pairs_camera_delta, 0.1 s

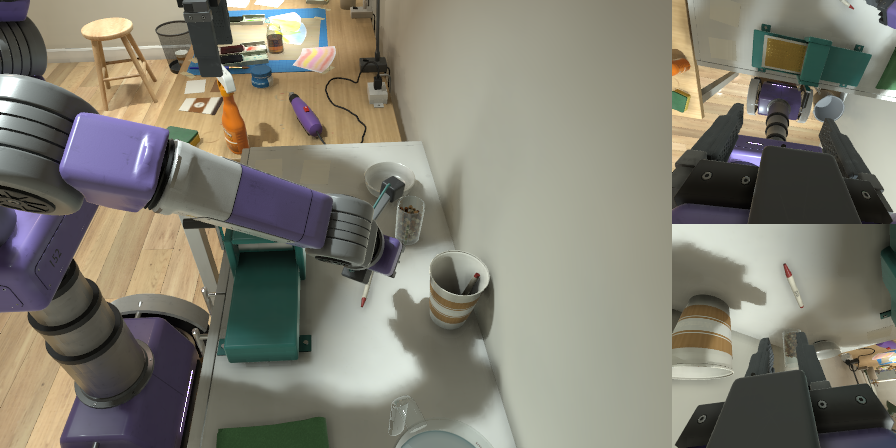R 69 56 716, 29 22 93, -89 -30 35, 30. L -167 -242 627, 2 71 70, 4 70 -71, 94. Camera 647, -2 -71 -70

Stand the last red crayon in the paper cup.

R: position x=-16 y=+33 z=+32 rotation rx=-1.6 ry=-6.7 rz=-4.9 | L: position x=+0 y=+0 z=+0
